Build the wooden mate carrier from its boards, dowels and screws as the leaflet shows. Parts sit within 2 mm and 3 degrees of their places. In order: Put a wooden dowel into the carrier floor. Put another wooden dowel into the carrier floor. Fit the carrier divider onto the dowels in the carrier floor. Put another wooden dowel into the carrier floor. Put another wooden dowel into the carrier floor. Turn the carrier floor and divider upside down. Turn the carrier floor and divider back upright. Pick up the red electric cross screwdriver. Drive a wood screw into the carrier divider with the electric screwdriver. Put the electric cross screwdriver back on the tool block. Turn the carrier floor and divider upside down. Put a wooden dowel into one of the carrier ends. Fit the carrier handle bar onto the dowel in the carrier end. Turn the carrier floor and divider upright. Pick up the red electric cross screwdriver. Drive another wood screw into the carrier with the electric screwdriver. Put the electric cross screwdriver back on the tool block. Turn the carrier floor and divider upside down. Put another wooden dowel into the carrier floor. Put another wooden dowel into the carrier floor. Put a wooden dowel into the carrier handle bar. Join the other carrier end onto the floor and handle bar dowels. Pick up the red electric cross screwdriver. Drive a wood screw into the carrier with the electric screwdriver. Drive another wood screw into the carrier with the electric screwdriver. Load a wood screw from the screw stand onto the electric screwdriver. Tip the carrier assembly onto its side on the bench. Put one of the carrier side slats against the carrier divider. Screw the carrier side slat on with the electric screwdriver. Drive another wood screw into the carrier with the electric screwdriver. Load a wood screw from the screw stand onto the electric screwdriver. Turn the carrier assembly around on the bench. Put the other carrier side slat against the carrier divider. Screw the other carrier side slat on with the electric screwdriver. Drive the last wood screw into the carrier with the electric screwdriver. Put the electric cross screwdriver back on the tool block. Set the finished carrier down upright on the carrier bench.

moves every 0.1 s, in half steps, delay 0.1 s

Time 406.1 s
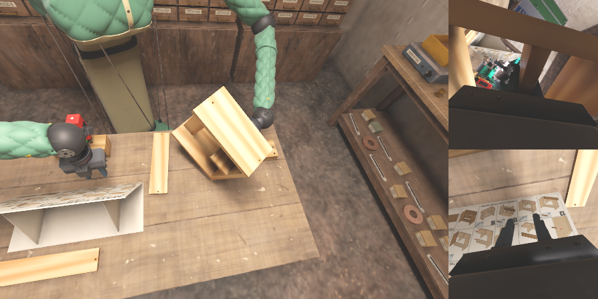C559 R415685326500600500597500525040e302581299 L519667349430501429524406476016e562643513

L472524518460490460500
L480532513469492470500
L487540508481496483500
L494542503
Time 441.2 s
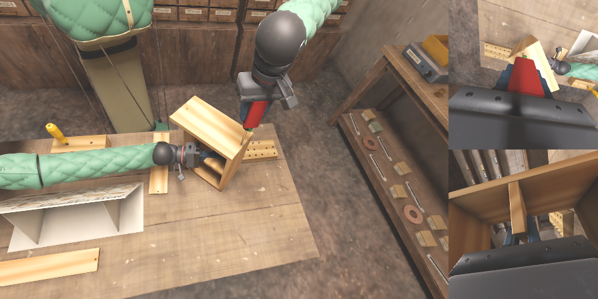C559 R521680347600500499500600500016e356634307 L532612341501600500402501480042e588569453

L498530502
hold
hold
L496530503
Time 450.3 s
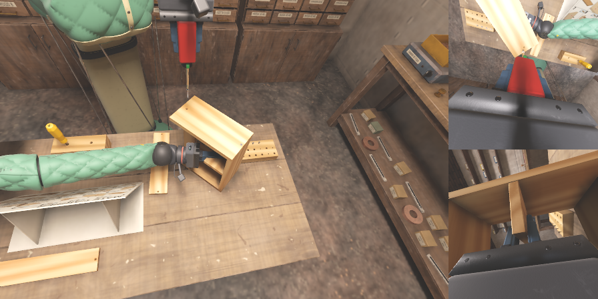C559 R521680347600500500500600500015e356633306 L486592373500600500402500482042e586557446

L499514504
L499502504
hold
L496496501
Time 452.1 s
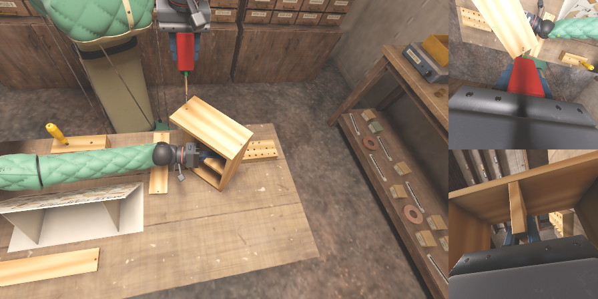C559 R521680347600500500500600500015e356633306 L487599374500600500402500482042e586561447

L498526502
L498522502
L498510500
L496500501
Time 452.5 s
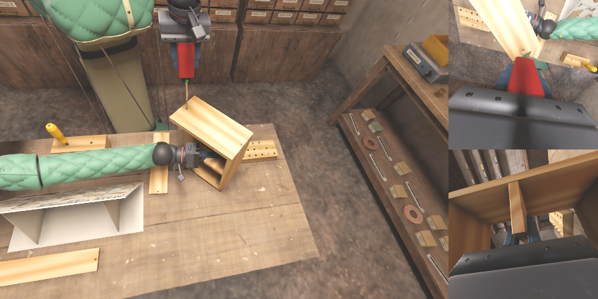C559 R521680347600500500500600500015e356633306 L487604374500600500402500482042e586564447

hold
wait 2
L498504502
L496514503
L496520503
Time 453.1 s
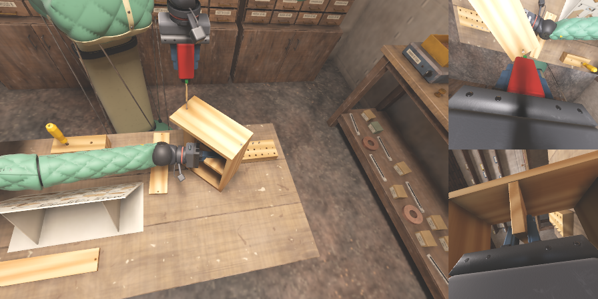C559 R521680347600500500500600500015e356633306 L487605374500600500402500482042e586565447

L498518500
L498510500
L498510500
hold
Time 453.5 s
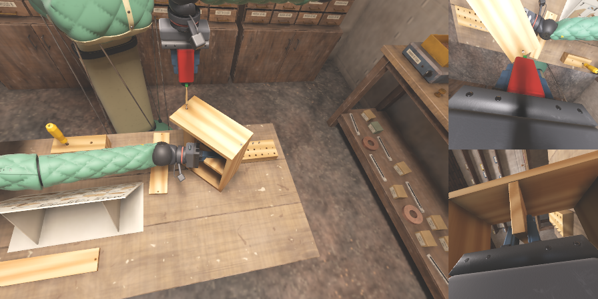C559 R521680347600500500500600500016e356633306 L486607374500600500402500482042e586566447

L498512502
L498512502
hold
L498514502
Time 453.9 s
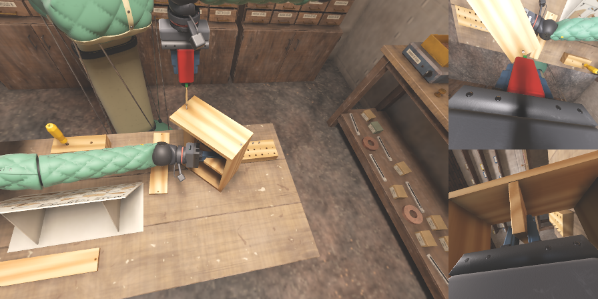C559 R521680347600500500500600500016e356633307 L487608373500600500402500482042e586567447

hold
hold
hold
hold
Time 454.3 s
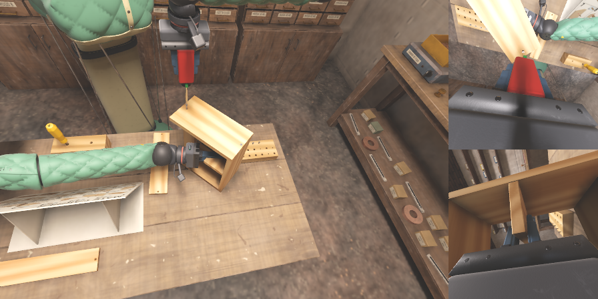C559 R521680347600500500500600500016e356633307 L487608374500600500402500482042e586567447

hold
hold
hold
hold
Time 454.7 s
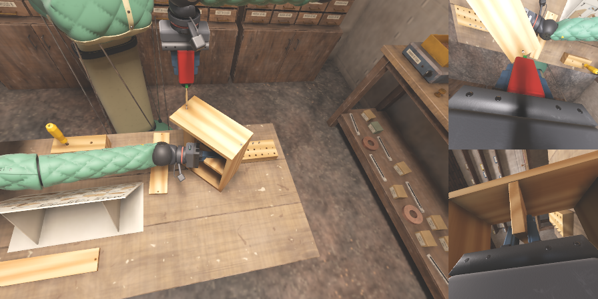C559 R521680347600500500500600500016e356633306 L487608374500600500402500482042e586567447

hold
L496512503
L496518503
L496524503e498512500
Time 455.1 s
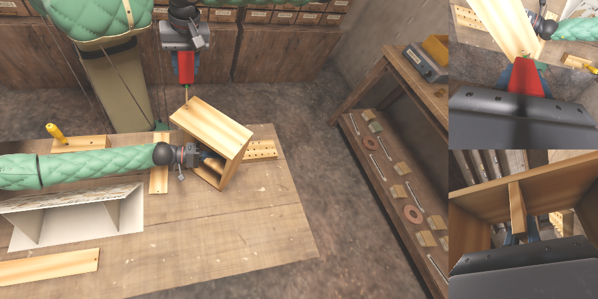C559 R521680347600500500500600500016e356633307 L486609374500600500402500481042e586567447

L498528502
L498528500
L498528500
L498528500
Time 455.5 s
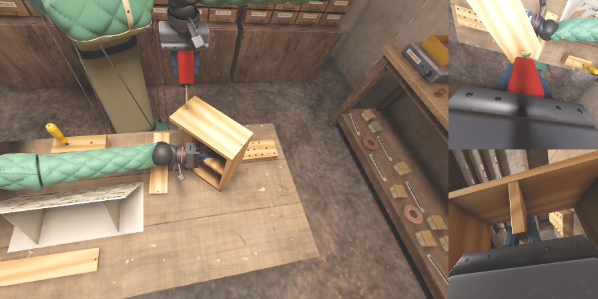C559 R521680347600500500500600500016e356633307 L486609374501600500402501481042e586567447

L498528502
L498528502
L498528502
L498528502500502500500
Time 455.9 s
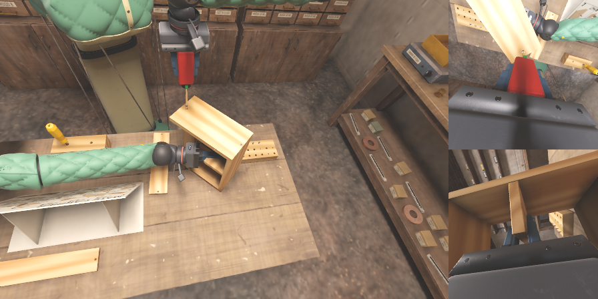C559 R521680347600500500500600500016e356634307 L486609373500600501402500481042e586567447

L498528502
hold
L496528503
hold
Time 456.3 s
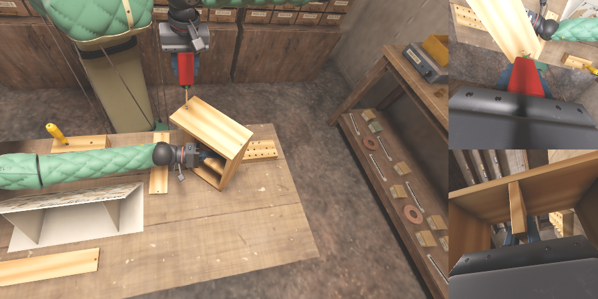C559 R521680347600500500500600500016e356634307 L487610373500600501402500481042e586567447

L498528502
L498528502
hold
hold
